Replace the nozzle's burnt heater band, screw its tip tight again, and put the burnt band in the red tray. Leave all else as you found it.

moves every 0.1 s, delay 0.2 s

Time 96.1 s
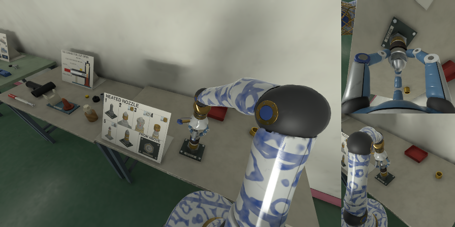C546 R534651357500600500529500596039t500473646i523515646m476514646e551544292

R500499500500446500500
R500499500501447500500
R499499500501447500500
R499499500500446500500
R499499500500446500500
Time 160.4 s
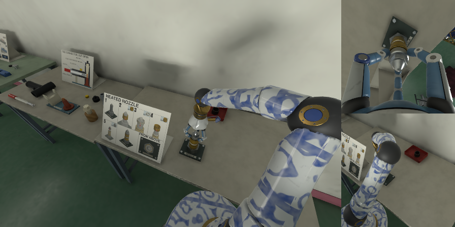C546 R533652358500600500455500410044t500471647i527515646m475515646e576555298

R500499500500550500500t500531485i465480478m534479477
R500499500500553500500t500533482i462479474m537478472
R500499500500554500500i463479474e485493497
R500499500500554500500m536478473
R500499500500554501500
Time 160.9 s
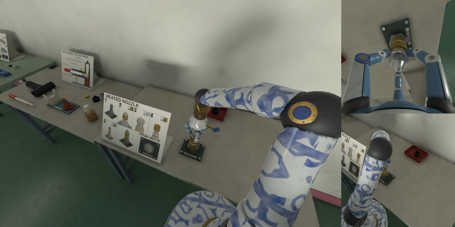C546 R533652358500600500404500471039t500473646i524514645m478514646e568549295

R499499500500553501500
R499499500499554500500
R499499500499554500500
R499499500500553500500
R499499500500554500500
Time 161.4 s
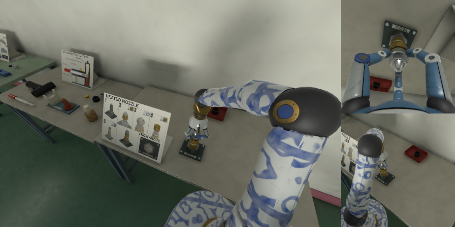C546 R533652358500600500427500568039t500473646i524514645m478514645e559546294

R499499500500554500500
R499499500500553500500
R499499500500553501500e493498498
R499499500501554500500
R499499500500554500500
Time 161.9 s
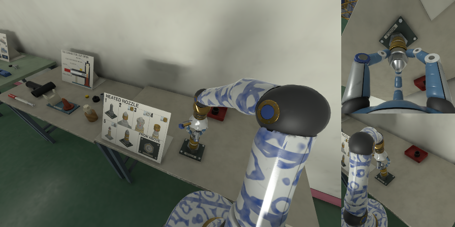C546 R534652357500600499522500598039t500473646i524514645m477514645e552544293

R499499500500553501500
R499499501500554500500
R499499501500554500500m536477473
R500499500500553500500
R500499500501553500500
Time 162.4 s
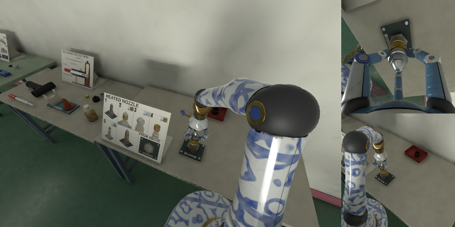C546 R533652357500600500595500530039t500473645i524514645m477514645e546544292

R500499500501554500500
R500499500500554501500e495500499
R500499500500552500500
R500499500500545500500
R500499500500536500500
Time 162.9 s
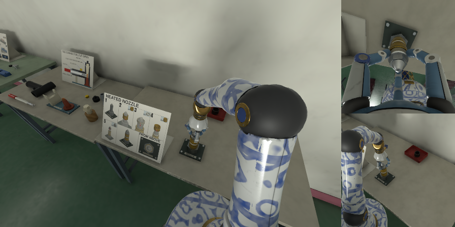C546 R534652357500600500581500441039t500473645i524514645m477514645e542543291

R500499500500521500500
hold
hold
Rt500525489i471483483m528481482
Rt500509497i489494496m511493496
